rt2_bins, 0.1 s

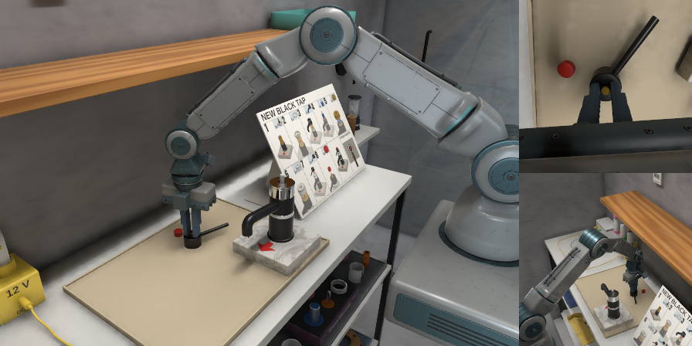R 628 212 849, 0 0 -100, -96 -27 0, 13. Base. Camera 38 789 1378, 52 -74 -43, -82 -57 0

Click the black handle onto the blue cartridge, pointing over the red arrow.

0 128 128 128 128 128 128 255 128 128 128
